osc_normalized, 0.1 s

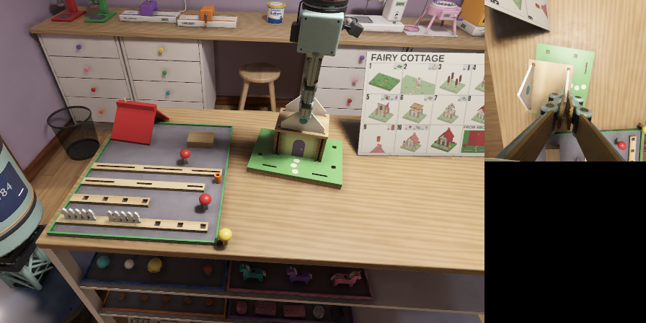R 938 151 180, 0 0 -100, -19 -98 0, 4. Camera 806 -521 578, -3 75 -66, 100 6 2

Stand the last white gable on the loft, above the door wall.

[0.000, 0.000, 0.000, 0.007, 0.002, 0.000, 0.83]
